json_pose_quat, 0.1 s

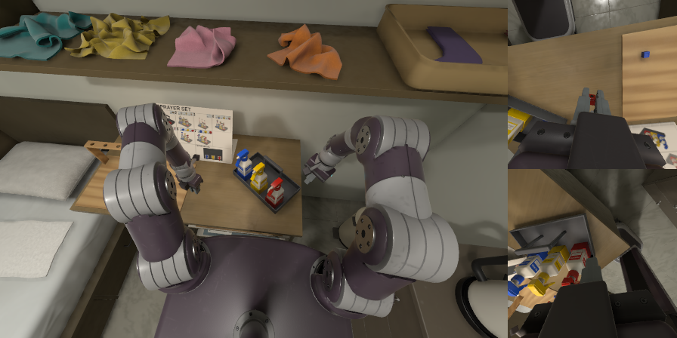R 435 -171 231, -1 19 -98, -66 -74 -14, 0. L 384 318 137, -1 1 -100, 33 94 0, 13. Base. Camera 14 8 920, 55 6 -84, 11 -99 0
{"right": {"position": [0.435, -0.171, 0.231], "rotation": [0.090, -0.931, 0.351, 0.037], "gripper": 0.000}, "left": {"position": [0.384, 0.318, 0.137], "rotation": [0.004, -0.167, -0.986, -0.003], "gripper": 0.013}, "base": [0.000, 0.000, 0.000]}

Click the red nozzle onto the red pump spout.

{"right": {"position": [0.436, -0.167, 0.230], "rotation": [0.093, -0.929, 0.355, 0.037]}, "left": {"position": [0.384, 0.312, 0.139], "rotation": [0.004, -0.170, -0.985, 0.002], "gripper": 0.000}}
